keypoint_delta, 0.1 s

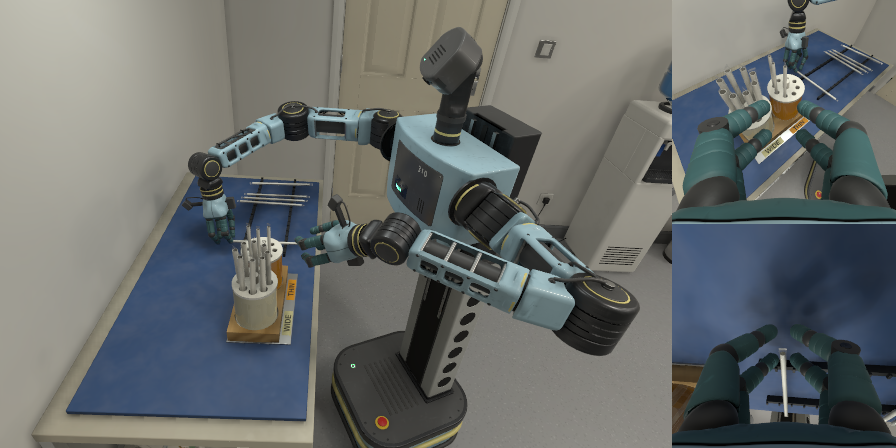R -273 752 953, 16 98 -8, 0 9 100, 12, tips 19 -14 131, 19 14 131, -19 14 131, -19 -14 131. L -15 532 667, -65 53 55, 65 0 76, 27, tips 19 21 131, 19 -22 131, -19 -22 131, -19 22 131. Base. Camera 795, 4 58 81, 100 -7 0

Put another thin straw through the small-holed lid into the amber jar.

R501506498500499497500500506i500500500m500500500r500500500 L500500500497500497503500504i500499500m500500500r500500500 B500500500
